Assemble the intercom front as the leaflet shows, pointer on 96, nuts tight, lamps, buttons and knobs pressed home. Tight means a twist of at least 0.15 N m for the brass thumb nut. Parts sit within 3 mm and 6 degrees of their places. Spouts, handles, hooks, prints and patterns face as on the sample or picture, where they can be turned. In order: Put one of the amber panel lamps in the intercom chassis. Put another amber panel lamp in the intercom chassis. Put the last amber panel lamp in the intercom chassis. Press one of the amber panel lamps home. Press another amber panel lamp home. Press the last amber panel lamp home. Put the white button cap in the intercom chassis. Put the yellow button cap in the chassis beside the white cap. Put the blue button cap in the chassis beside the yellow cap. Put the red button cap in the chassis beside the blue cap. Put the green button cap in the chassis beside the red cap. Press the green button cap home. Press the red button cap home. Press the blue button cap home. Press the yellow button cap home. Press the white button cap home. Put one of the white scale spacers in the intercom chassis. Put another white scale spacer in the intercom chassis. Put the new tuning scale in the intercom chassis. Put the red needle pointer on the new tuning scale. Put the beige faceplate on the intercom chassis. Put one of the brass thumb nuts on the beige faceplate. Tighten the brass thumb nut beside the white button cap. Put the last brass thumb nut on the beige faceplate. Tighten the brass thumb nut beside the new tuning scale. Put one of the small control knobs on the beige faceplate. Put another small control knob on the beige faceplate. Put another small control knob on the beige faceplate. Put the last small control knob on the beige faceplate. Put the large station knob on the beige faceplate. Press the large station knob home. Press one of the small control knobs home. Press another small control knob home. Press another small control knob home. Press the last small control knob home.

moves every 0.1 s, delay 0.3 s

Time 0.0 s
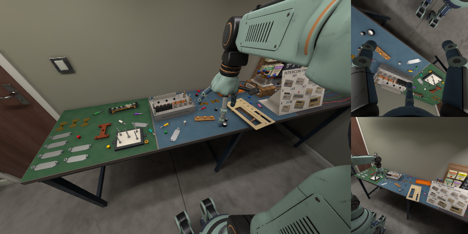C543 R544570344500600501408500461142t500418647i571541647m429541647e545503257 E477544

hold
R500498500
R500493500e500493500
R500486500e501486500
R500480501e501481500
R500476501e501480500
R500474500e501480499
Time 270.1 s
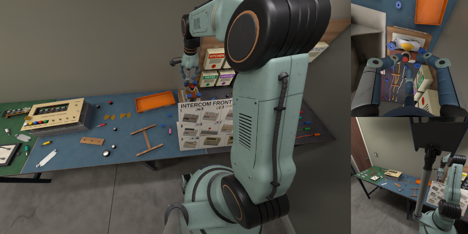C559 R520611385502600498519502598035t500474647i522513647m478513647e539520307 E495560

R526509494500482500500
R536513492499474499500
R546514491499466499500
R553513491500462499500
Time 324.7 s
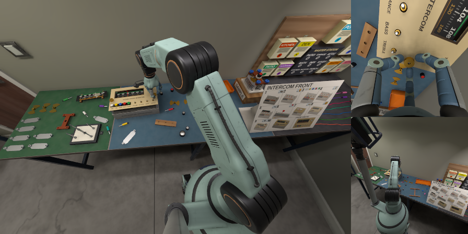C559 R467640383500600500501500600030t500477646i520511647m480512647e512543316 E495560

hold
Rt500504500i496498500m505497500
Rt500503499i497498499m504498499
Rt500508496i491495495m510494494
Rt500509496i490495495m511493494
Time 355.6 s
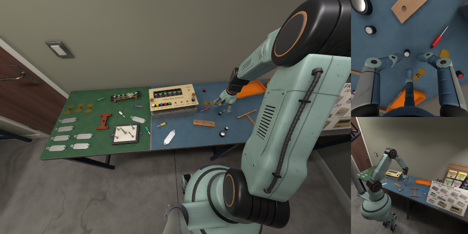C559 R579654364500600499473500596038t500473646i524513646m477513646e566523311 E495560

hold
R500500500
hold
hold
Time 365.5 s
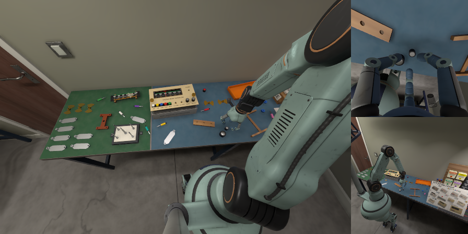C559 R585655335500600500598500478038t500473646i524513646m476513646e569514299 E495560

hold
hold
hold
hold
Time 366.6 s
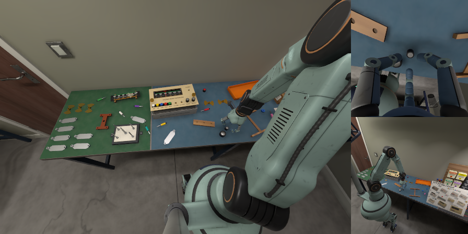C559 R586658334500600500597500478038t500473646i523513646m477513646e571517302 E495560

R501515500t500506498i492496497m507496497
R500511500t500498501i504502502m496502502
R500506500
hold
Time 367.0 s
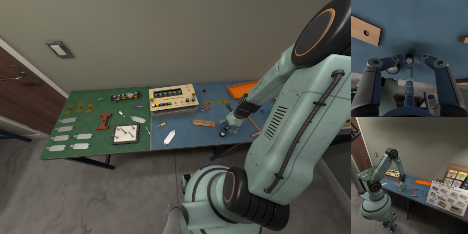C559 R587666335500600500597500478026t500477645i517510645m482510645e573521307 E495560

hold
hold
Rt500510500i496498500m507496500
Rm508496500
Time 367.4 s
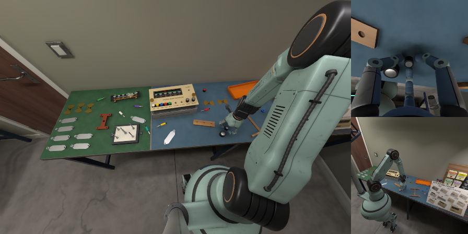C559 R587668335500600500597500478032t500476646i521512647m479512646e574524309 E495560

Rt500504500i495497500m504498500
Rt500502500i495497500m504498500
Rt500501500i499499500m501499500
Rt500505498i495497497m507496497
Rt500508496i490495494m511494494
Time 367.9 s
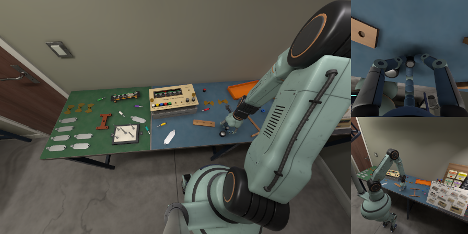C559 R587668335500600500597500478020t500484646i517510647m484509647e574524309 E495560

Rt500510495i488493493m513493492
Rm512493493
hold
Ri488494494m512493494
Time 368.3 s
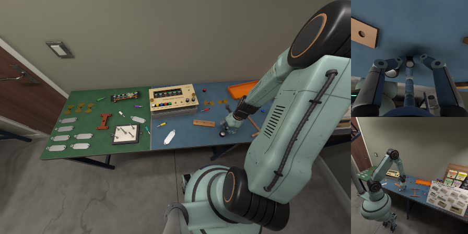C559 R587668335500600500597500478017t500484646i515509646m486508647e574524309 E495560

Rm512493493
Rt500510495m513493493
R500499500i487493493
R499495500m514492492
R498489501t500510495
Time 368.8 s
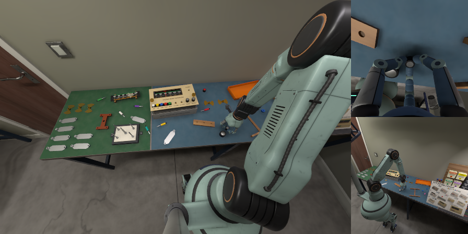C559 R587668335500600500597500478016t500485646i515508646m486508646e574524309 E495560

R493482503t500511495i486492492
R485473507
R474467513m515491492
R462463518t500512494i485492491m516491490
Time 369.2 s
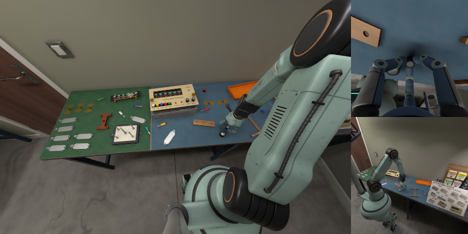C559 R586665335500600500597500478016t500485646i515508646m486508646e573522307 E495560

R454461521i484491491m516490490
R450460523
R448460525
R448462525500499501500
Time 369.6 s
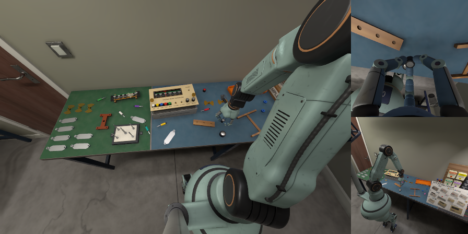C559 R572650341501600500597499478016t500485646i515508646m486508646e564513299 E495560

R446467526
R443474527
R441484528
R440495528500499500500
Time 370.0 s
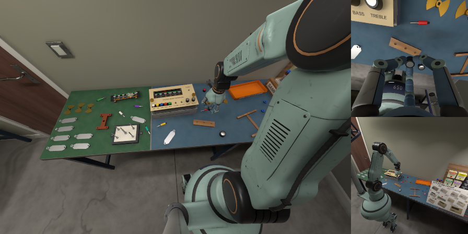C559 R552634350501600501598499478016t500485646i515508646m486508646e553508291 E495560

R446504525
R456509520
R469510514
R484509508
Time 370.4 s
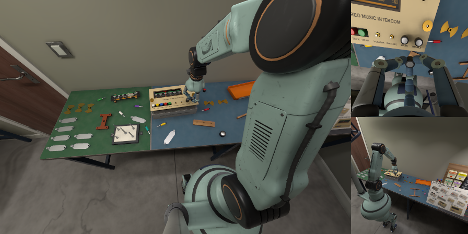C559 R524626363501600500598499479016t500485646i515508646m486508646e543511295 E495560

R493506504
hold
R500501500500500501500
hold
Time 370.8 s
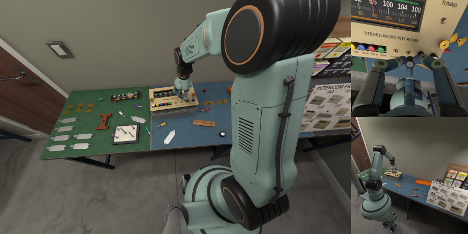C559 R512630369501600500598499479016t500485646i515508646m486508646e536517302 E495560

Rt500513494m517491491
hold
hold
hold
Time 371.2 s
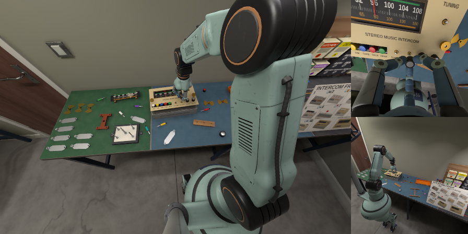C559 R512631369500600500598500479016t500485646i515508646m486508646e536518303 E495560

R500504499
R499508498
R499512498
R499515499
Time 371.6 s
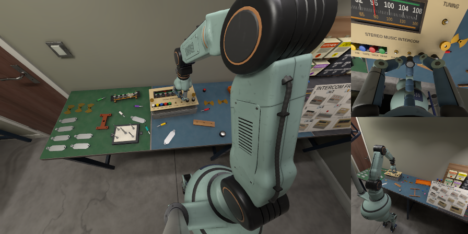C559 R512631369500600500598500479016t500485646i515508646m486508646e536518303 E495560

R500513500
R500510500
R500507499
R500506500t500513493i485492492m517491490
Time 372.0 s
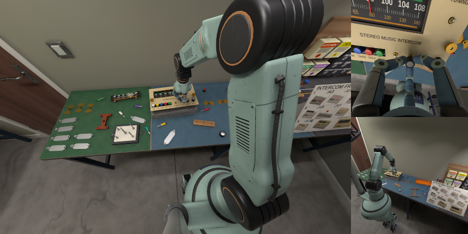C559 R511636368500600500598500479016t500485646i515508646m486508646e535519305 E495560

hold
hold
hold
Rt500510495i488494494m512493493
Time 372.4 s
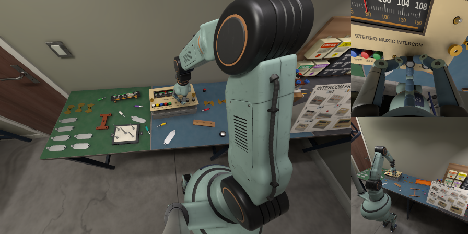C559 R511639368500600500598500479015t500485646i515508646m487508646e535521306 E495560

Rt500503499i496498498m504497498
Rt500499500i501500500m499500500
Rt500497500i503501500m497502500
Rt500495500i504502500m496503500
Rt500493500i505503500m494503500
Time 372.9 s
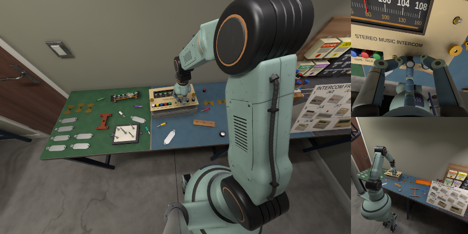C559 R511639368500600500598500479017t500485646i516509646m486509646e535521306 E495560

Ri502502500m496502500
Rt500497500
hold
hold
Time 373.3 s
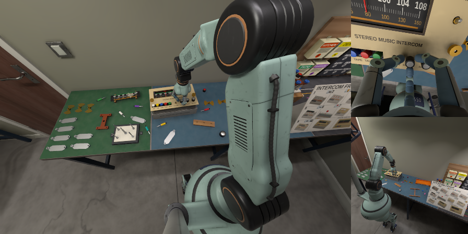C559 R511639368500600500598500479029t500478646i520511646m481512646e535521306 E495560

hold
R500499500
R501497501
R501493501
R502488502
R506483509500502500500
R512481517499504501500t500499500i501501500m499500500
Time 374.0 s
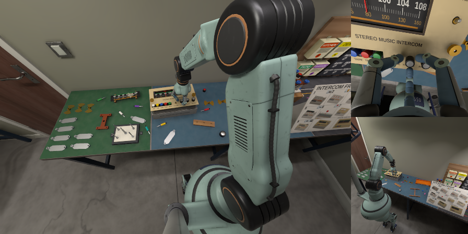C559 R512639368500600500598500479031t500476646i520512646m480512646e535520306 E495560

R520484529499506502500
R527488540499508503500
R532492549499511503500
R535497554500512503500
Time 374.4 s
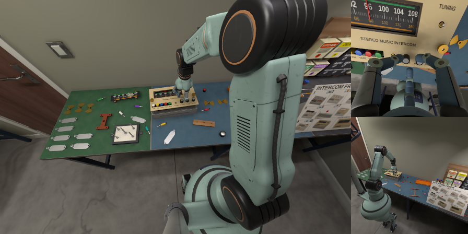C559 R514632372499600500597501476031t500476646i520512646m480512646e537519305 E495560

R535502553500512503500
R533507550500511503500
R526519540501509503500
R519532529501507502500
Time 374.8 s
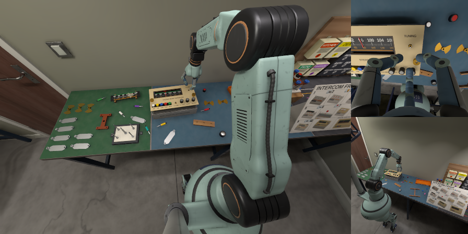C559 R528628393494600499592505462033t500476646i521512646m479512646e544528316 E495560

R512543517
R504549507501501500500
R501545502
R500534500
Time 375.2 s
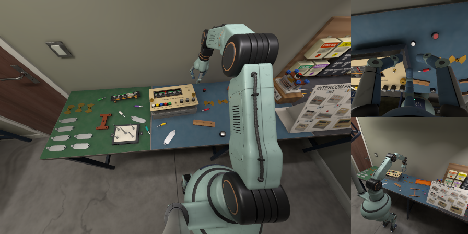C559 R540636410490599499586508449033t500476646i521512646m479512646e550545329 E495560

R500522499
R500511499
R500504500
hold
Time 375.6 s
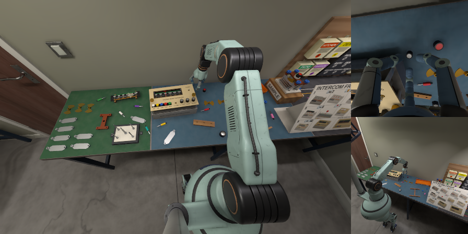C559 R541654413490599500585509448033t500476646i521512646m479512646e550555334 E495560

hold
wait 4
R499502499
R499504497
R499507495
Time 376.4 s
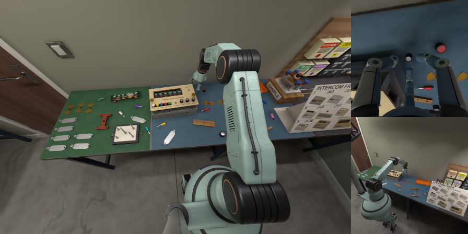C559 R541657412490599500585509448033t500476646i521512646m479512646e550556335 E495560

R498509494
R498511494
R498513496
R498514497
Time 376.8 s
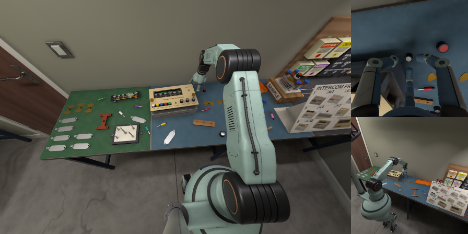C559 R541660411490599500585509448033t500476646i521512646m479512646e550556335 E495560

R498513498
R499510499
R500507500
R500503501
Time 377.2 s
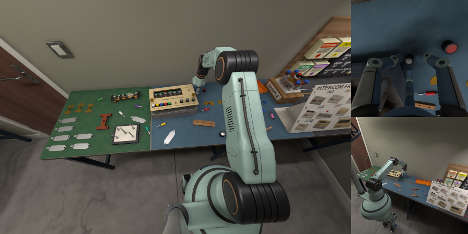C559 R540665409490599500585509448033t500476646i521512646m479512646e550557335 E495560

hold
hold
Rt500505500i496497500m505497500
Rt500501500i499499500m502499500
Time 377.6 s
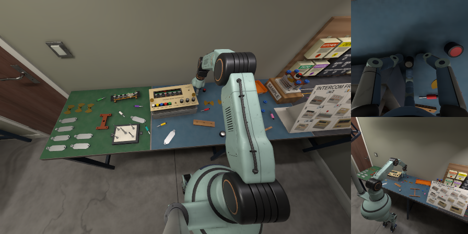C559 R539668409490599500585509448033t500476646i521512646m479512646e549559336 E495560

Rt500505498i493496497m507496497
Rt500504500i496498500m504498500
Rt500503501
Rt500502502m501499502
Rt500498501i497498501m502498501
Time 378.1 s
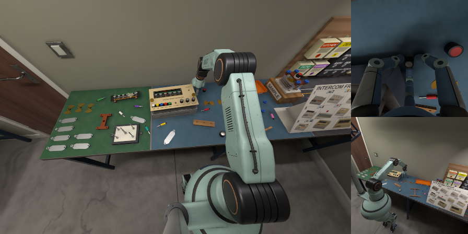C559 R539668409490599500585509448023t500480645i517510645m484509645e549559336 E495560

Rt500503499i496498499m504497498
Rt500508496i491495495m509495494
Rt500511495i489494493m512494493
hold
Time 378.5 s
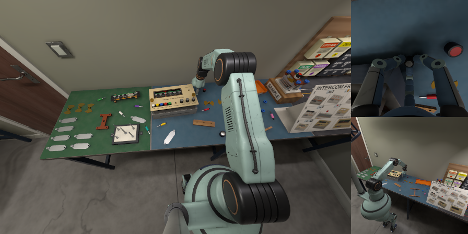C559 R539668409490599500585509448020t500481647i515509647m485508647e549559336 E495560

Ri489494494
Rm511493494
Ri489493494
Rt500510495m512493493
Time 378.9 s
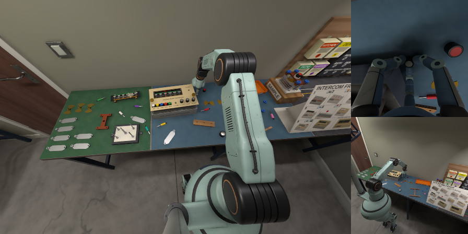C559 R539668409490599500585509448016t500483646i514508645m487508646e549559336 E495560

hold
R500498500i488493493
R500492500t500510495m513492493
R500485500i487492493
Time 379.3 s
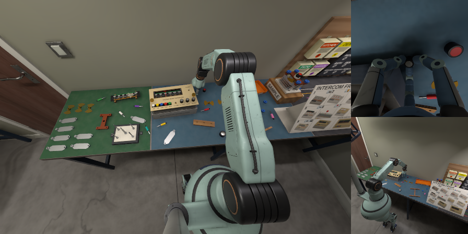C559 R539668409490599500585509448016t500483646i514508645m487508646e549559336 E495560

R500472500t500511495m513492492
R500460500
R500448500i486492492m514491492
R499442499i486491492
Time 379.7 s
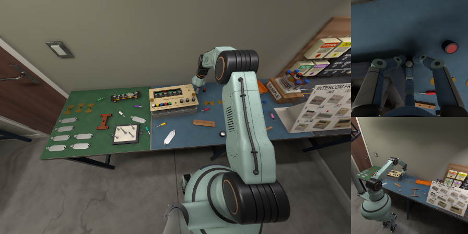C559 R539663409490599500585509448016t500483646i514508645m487508646e550557335 E495560

R494442494500499500500t500512494i485491491m515491491
R487450486499497500500
R478464475499494499500
R469478465500492499500
